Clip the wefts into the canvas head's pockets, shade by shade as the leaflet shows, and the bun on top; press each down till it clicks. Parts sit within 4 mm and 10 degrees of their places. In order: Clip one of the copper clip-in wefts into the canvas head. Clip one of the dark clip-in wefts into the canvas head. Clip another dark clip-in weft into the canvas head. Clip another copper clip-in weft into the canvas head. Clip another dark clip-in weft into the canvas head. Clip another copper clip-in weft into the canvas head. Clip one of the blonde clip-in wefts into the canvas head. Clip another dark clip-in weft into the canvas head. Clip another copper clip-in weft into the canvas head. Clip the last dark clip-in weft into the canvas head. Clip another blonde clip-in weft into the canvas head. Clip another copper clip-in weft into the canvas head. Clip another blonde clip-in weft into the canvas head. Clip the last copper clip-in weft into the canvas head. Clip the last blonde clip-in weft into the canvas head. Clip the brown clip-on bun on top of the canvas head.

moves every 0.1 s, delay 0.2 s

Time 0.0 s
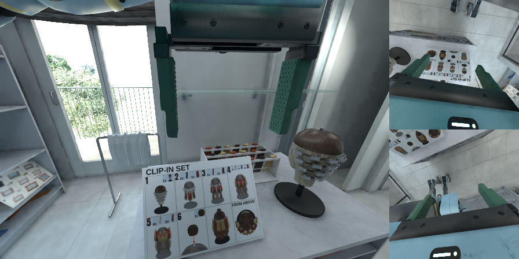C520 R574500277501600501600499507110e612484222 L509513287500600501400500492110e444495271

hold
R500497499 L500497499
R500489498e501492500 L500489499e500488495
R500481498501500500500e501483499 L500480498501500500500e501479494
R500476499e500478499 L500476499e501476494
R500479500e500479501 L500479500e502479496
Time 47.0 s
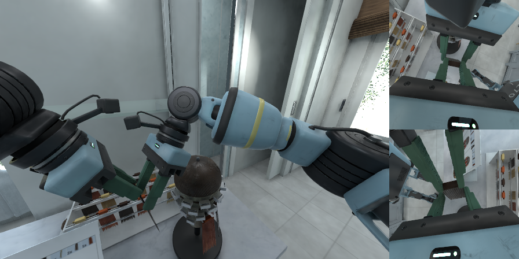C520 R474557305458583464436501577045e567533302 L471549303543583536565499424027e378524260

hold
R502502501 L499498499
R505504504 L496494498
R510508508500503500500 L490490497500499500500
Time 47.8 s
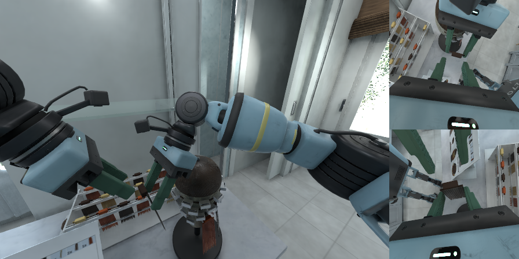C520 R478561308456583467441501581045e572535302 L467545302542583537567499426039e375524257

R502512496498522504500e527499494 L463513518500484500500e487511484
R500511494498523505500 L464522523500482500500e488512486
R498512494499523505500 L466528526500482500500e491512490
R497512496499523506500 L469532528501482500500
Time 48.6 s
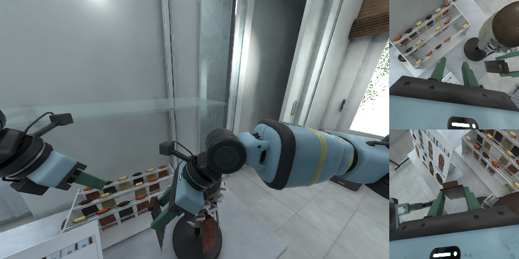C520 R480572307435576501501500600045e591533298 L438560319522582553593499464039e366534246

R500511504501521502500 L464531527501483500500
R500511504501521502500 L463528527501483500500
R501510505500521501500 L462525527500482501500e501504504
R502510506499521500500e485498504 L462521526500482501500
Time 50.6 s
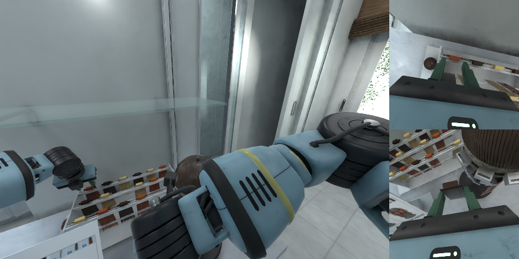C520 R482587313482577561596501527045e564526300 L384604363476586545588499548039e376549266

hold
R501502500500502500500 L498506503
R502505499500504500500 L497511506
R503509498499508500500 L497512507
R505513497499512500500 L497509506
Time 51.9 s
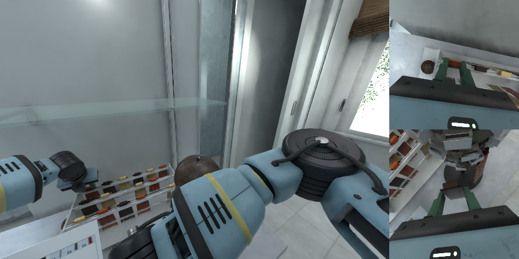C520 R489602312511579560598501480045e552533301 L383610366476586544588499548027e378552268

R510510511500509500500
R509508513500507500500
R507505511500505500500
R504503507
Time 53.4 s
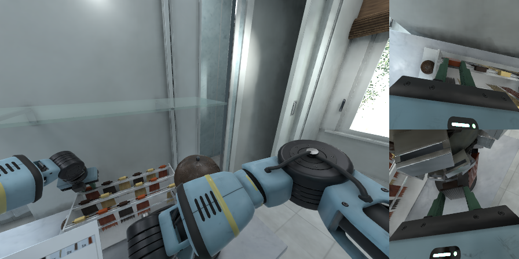C520 R495608320523580555592501460045e554539303 L383610366476586544588499548027e378552268

R502500505
R502500505e504496500
R502500505
R502500504
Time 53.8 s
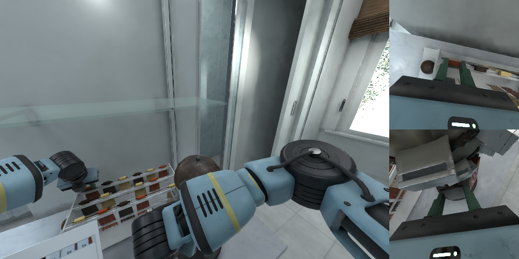C520 R496608322523580555592501460045e555539303 L383610366476586544588499548027e378552268

hold
R501501501
R500501501
R500502501
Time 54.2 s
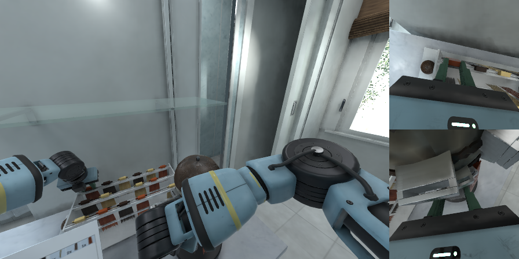C520 R497608323523580555592501460045e555539303 L383610366476586544588499548027e378552268

R500502500
R500502500
R500502500
R500503500
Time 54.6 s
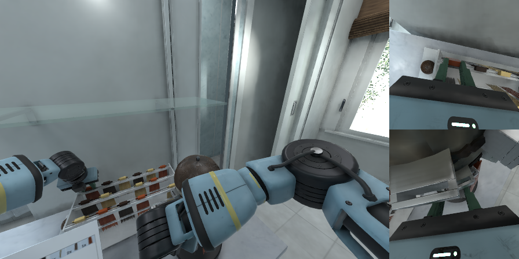C520 R497609323523580555592501460045e556539303 L383610366476586544588499548027e378552268

R500504500
R500505500
R500505500
R500500500
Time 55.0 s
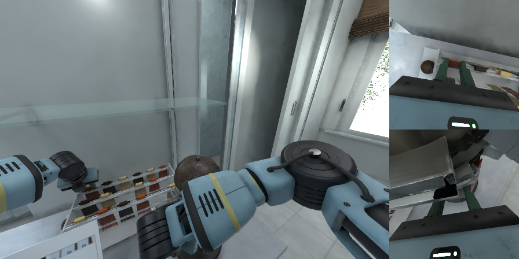C520 R497610323523580555592501460045e555540303 L383610366476586544588499548027e378552268

hold
hold
hold
hold
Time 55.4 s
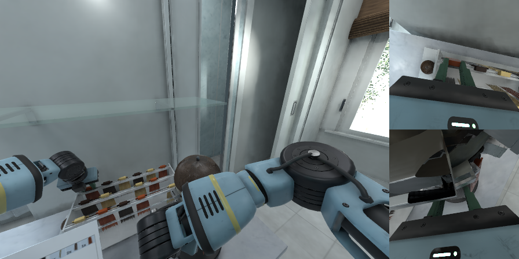C520 R497611323523580555592501460045e555540303 L383610366476586544588499548027e378552268

hold
R500499500500500500514
R499499500500500500505
hold
R500500499
hold
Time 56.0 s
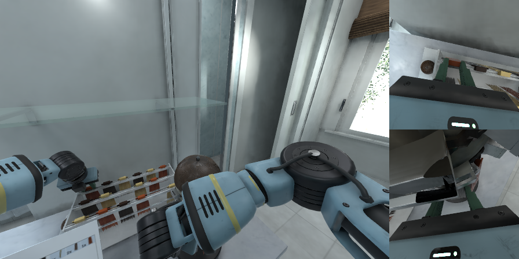C520 R497610324523580555592501460050e555540303 L383610366476586544588499548027e378552268

R499500496
R496498491500499500500
R492494483500496500500 L500496500
R488488476500492500500 L500490500
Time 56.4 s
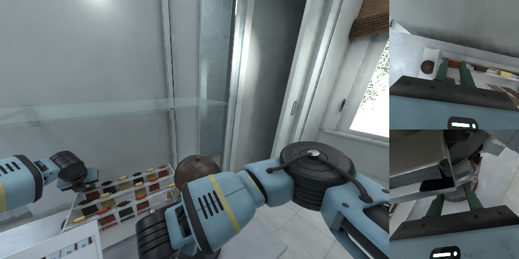C520 R496610322523580555592501460050e555540303 L383610366476586544588499548027e378552268

R487482476500486500500 L500481500502501501500
R488477481500481500504 L501473501504501502500
R490475487500477500500e513480497 L504465501507503503500
R490473492500473500500e519477496 L508460500510505505500
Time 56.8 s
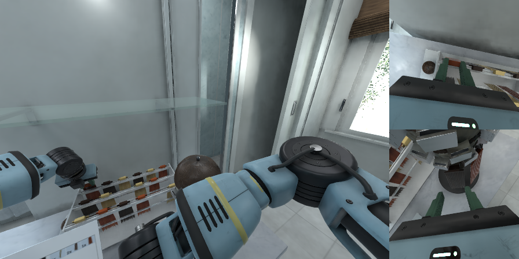C520 R491604313514580559597501476050e553537302 L383604366476585546588499548027e377550267

R491473496500472500500 L512460496513507506500
R492474499501471500500 L517462492514509506500
R493477500501471500500 L521468487513510505500
R493477500501472500500e534491496 L525472482512510504500
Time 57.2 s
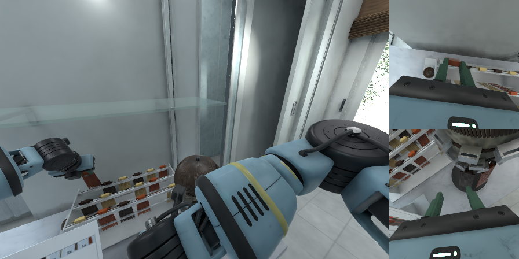C520 R487593310490580560599501516054e561529301 L387587365474574562592499540027e373546262

R493478500501473501500e530492494 L531478477509511503500
R493479499500475501500 L537482472506512502500
R495480499500477500500 L541485468503512500500
R495481499500479500500 L543488467501511500500
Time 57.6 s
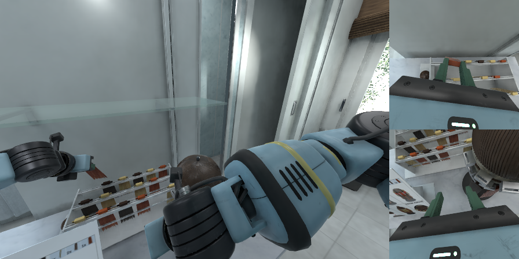C520 R484582310465578552584501555054e575525299 L399575356481562576597499524027e367545252

R496482498500481500500 L543488467498511500500e499489493
R497482499500482500500 L543487467495512499500
R498481499500482500500 L542483467494514499500
R498481499500483500500 L540481467493515500500
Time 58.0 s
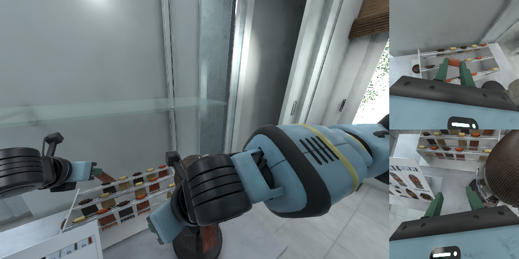C520 R482574309451578539563501578054e584524297 L418569342495561579600500507027e364542247

R499480501500483499500e509499497 L538478468492516501500
R500479501499481499500e508501498 L534477470492517501500
R501477502499480499500 L531476471493518501500
R502477503500479498500 L527476473494518501500
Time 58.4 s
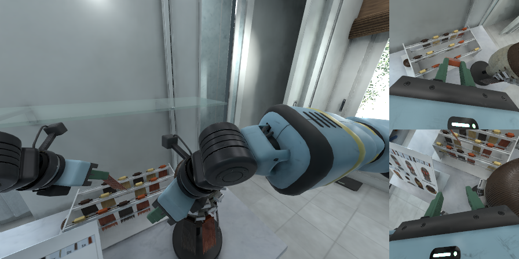C520 R482565309444579524540500592054e589524296 L435561328511569572599500485027e365537247

R502475505500477498500 L525477475495518501500
R502474505500475498500 L523479477495518501500
R502474505500473498500 L523480478496519502500
R501475504500472498500e481502506 L524483478496519502500e507488505
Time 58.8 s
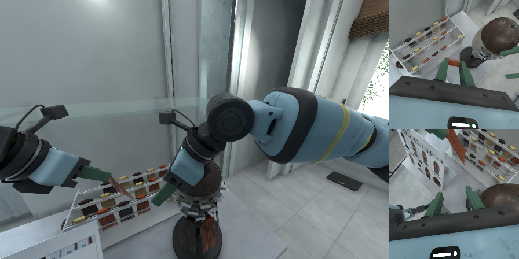C520 R483553311441581501503501600054e588528297 L448550315529575560590500456027e367531247

R499480502500472499500e476500506 L525487480495517502500e509487508
R497486500501473499500 L525492482495516503500
R496494499501475499500 L526498486496514503500
R494499497501479499500 L526502490497512503500
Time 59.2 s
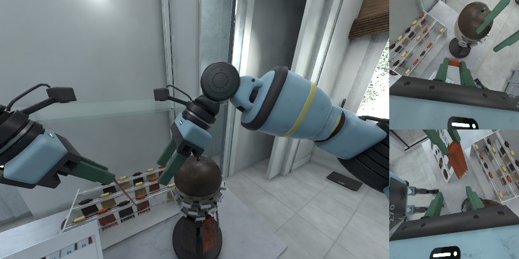C520 R483545311446582480467501594054e582528299 L457544307539579547578500437027e369527249

R491506495501484499500 L524507494497509503500
R490510493501488500500 L519510497498506502500
R492510494500492500500 L513510500499504501500
R494508496 L508507501
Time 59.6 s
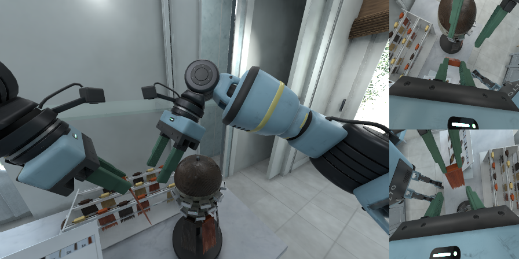C520 R480545310455583467441500581054e571530301 L468546303542583537566500425027e375524257

R497505498 L504504501
hold
R500500499500500500500
L499500500499500500500
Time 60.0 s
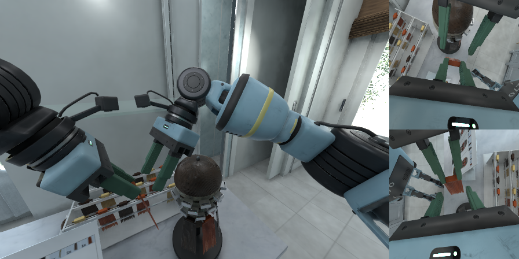C520 R478548308456583464437500578054e568532302 L471548303543583536564500423027e378524260

R500500500 Le500497498
L500500500
hold
hold
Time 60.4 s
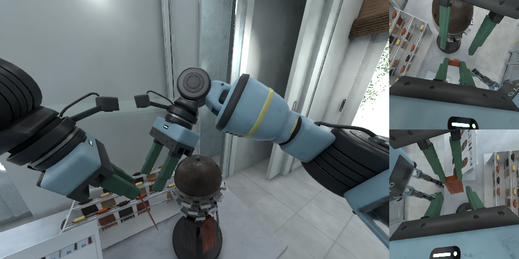C520 R478548308457583464437500578054e568533302 L471548303543584535564499423027e378523259

R497505498e500500500
R495510496500499499500e498500500
R494513495
R493513495
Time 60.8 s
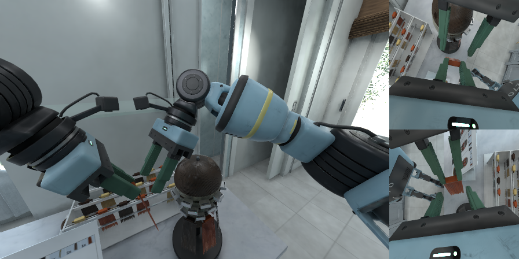C520 R477550308457583464437501578054e568533302 L471548303543584535564499423027e378523259

R494511495
R496509496
R497507497
R497505498
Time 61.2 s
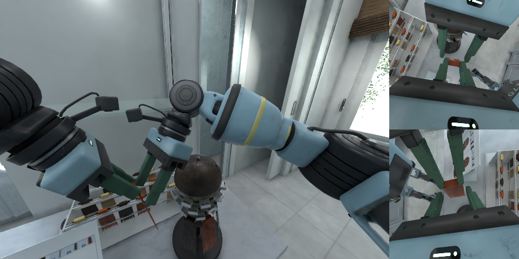C520 R475555305458583464436501577054e566534302 L471548303543584535564499423027e378523259

hold
hold
R501500500500500500479
hold
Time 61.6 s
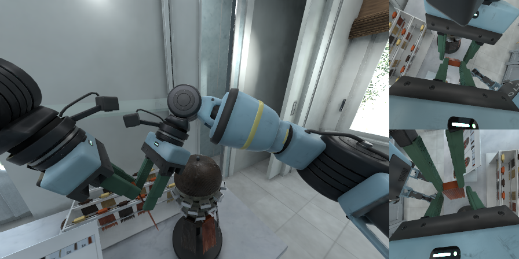C520 R474556305458583464436501577054e566535303 L471548303543584535564499423027e378523259

R500500500
hold
hold
hold
L500500500500500500514
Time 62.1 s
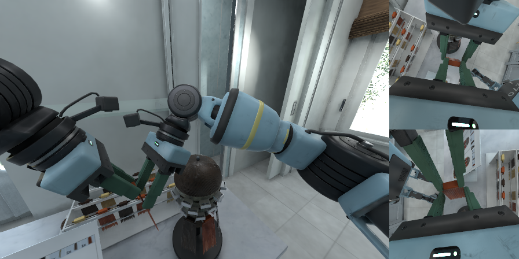C520 R474556305458583464436501577045e566536303 L471548303543584535564499423027e378523259

L500500500500500500512
hold
hold
R502502502 L499498499
R506504505500501500500 L496493498
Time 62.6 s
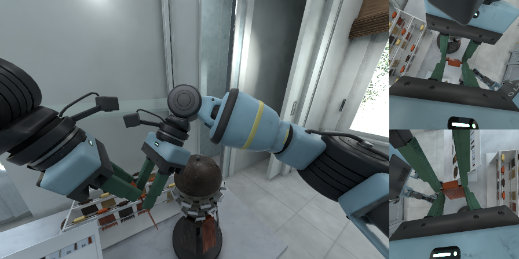C520 R474556305458583464436501577045e566536303 L471548303543584535564499423039e378523259

R511508509500504500500 L490489497500498500500
R514513511500509500500 L482486497500495500500
R514515511500515500500 L474489499500491500500
R511515508500520500500e527501497 L469496504500488500500
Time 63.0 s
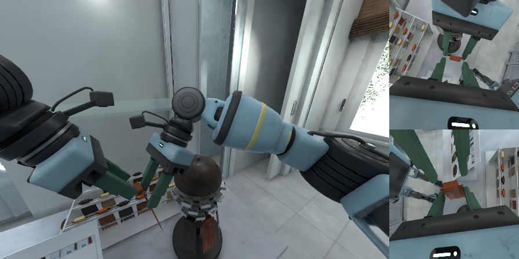C520 R476558307457583465438501579045e569537303 L469546302542584535565499424039e377523258

R506513504499523501500e526499495 L466506510500485501500
R501511501499525502500e523496495 L465515515500482501500
R499510499500524502500 L465523518500481500500e488512486
R497508497500522502500 L466528521500481500500e489512488
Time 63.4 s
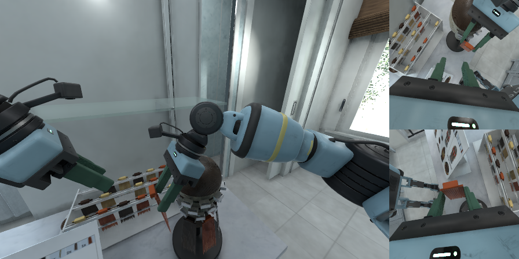C520 R481565310447582480467501594045e583538301 L454545305534584543579499439039e370526249

R496506497500520503500 L467531522500481501500
R497508497499519503500 L467536524500481501500
R498507498500517503500 L467536525500482500500
R498507498500515503500 L466536524500481500500
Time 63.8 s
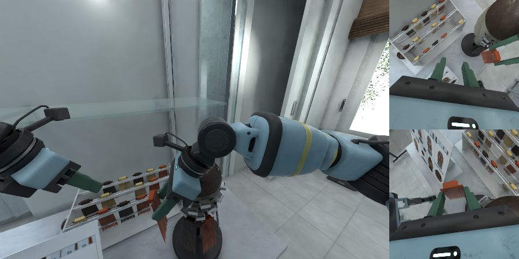C520 R480569310441581497496501600045e587535300 L441556313522584550592499461039e366531246

R498507499500514503500 L466532522500481501500
R499508500500514502500 L466528520500481501500
R500509501501515502500 L467525518500481500500e500506501
R501510502501515502500 L468522517500481500500
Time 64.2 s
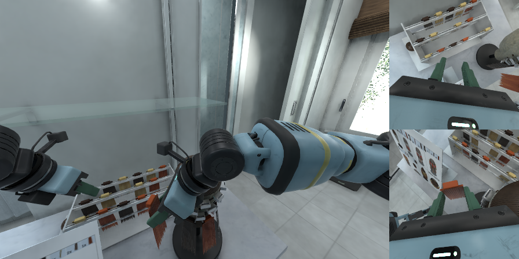C520 R478572309438578513522501597045e589533298 L424572324505584554600499492039e364539245

R503511503501516501500 L469520517499481500500
R504512505500518500500 L471523517499481500500
R504513506500520500500 L471525518499482500500
R504515506500523499500e484498504 L471528520498483500500
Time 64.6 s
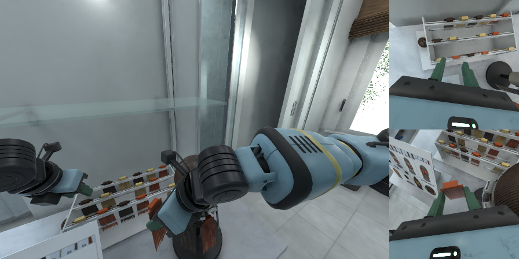C520 R479576310441576527542501591045e588531298 L412581331492585553599499517039e364540246

R504515505499525499500e479496504 L475529520498486500500
R504515504498527498500e471496504 L480528518499489500500
R503514503498529498500e466496504 L485525515500493500500
R502512502498529498500 L489521512501496500500
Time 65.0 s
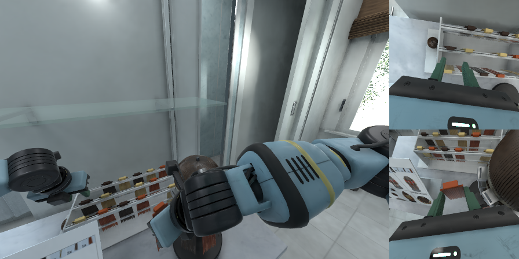C520 R481583312453577544570501572045e582531300 L400593340480586547591499541039e366544251

R500511501498529498500 L493516509500498500500
R500511499498529499500 L497510505
R499509499498529499500 L499505503
R499509498498529500500e465503498
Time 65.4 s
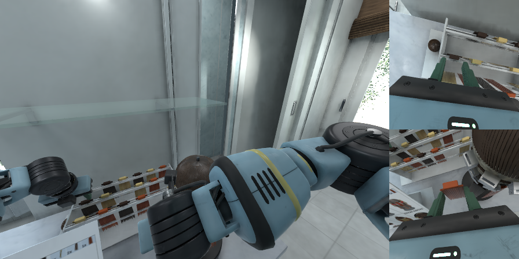C520 R482588313478579556593501536045e567530301 L394603345477587544588499548039e368547255

R499509498499529500500e465503496
R500509499499529500500e468506496
R501508501499528500500
R502508503500527500500e476508496
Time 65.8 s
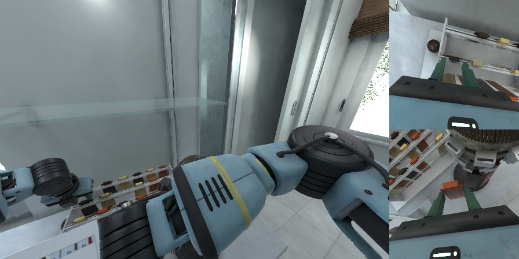C520 R481592312507581558599501487045e548532300 L394604346476587544588499548039e368547256

R504509506501524500500e480498494
R506507509501521499500e485494494
R509506511501517499500
R512507513501513499500
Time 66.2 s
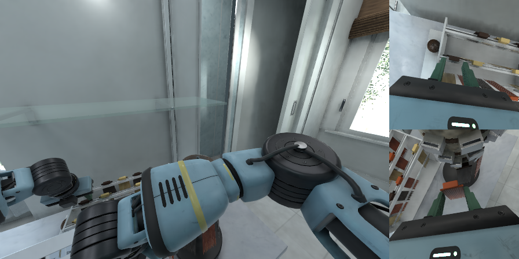C520 R483597314528581551587501451045e539533298 L394604346477586544588499548039e369547256

R511504513501508500500
R508502510501504500500
R504500506501502500500
hold
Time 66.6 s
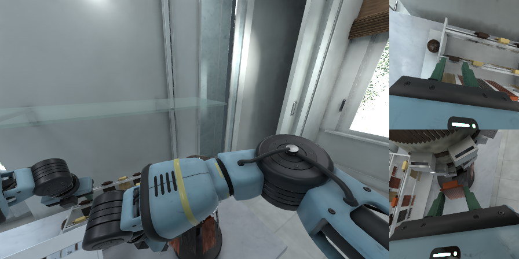C520 R487599320538580546577500436045e540535299 L394604346477586544588499548039e368548256

hold
R500500500
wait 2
R501500501 L500501501
R503500502 L499503502
R504501503500500501500 L499504502
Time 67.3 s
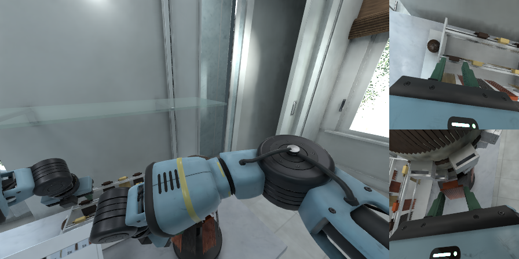C520 R488599321538580546576501435045e540535299 L394604346477586544588499548039e368548256

R503501504 L499504502
R503500504 L499504502
R503500504 L498505503
R503500504 L499505503
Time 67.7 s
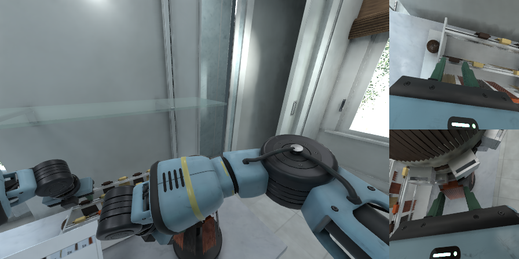C520 R489599322538580546576502435045e542535300 L393606347477587544588499548039e369548256

R504500504 L499504502
R503500504 L499504502
R502500502 L499505502
R501500501 L499505502
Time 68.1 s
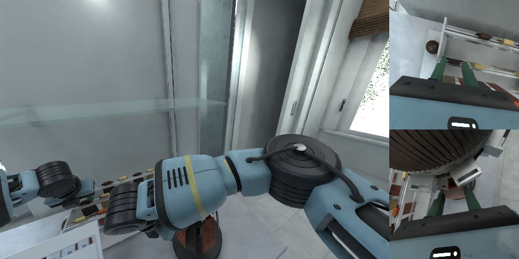C520 R491599324538580546576501435045e544535300 L393608348477586544588499548039e369549257

R500501501 L498504503
R500502500 L499503502
R500503500 L500502501
R500502500 L500501500501500500476
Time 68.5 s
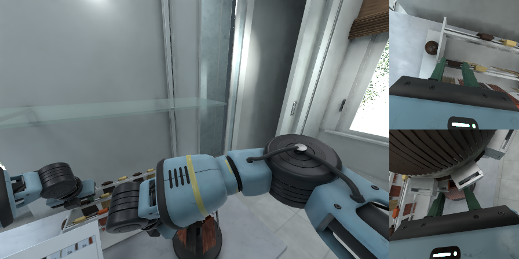C520 R491600324538580546576501435045e544536300 L392610349476586544588499548039e370550258

R500502500
R500503500
R500504500
R500504500
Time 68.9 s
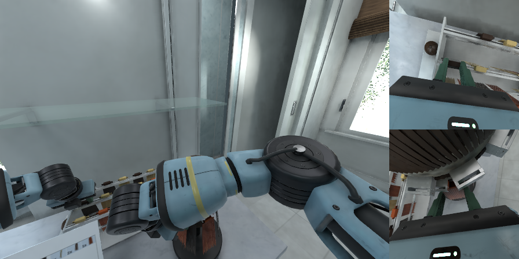C520 R491601324538580546576501435045e544536300 L392610349476586545588499548027e370550258

R500505500
R500505500
R500500500
hold
